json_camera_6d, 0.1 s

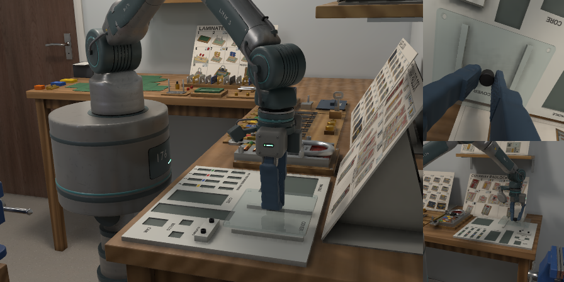R 118 109 919, 3 96 29, 32 -28 90, 21. Base. Camera 423, -3 -96 -29
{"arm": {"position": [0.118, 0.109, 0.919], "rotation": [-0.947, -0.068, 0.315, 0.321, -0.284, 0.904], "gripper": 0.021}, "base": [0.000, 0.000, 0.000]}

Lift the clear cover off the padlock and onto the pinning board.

{"arm": {"position": [0.118, 0.111, 0.921], "rotation": [-0.946, -0.068, 0.316, 0.322, -0.284, 0.903], "gripper": 0.000}, "base": [0.000, 0.000, 0.000]}
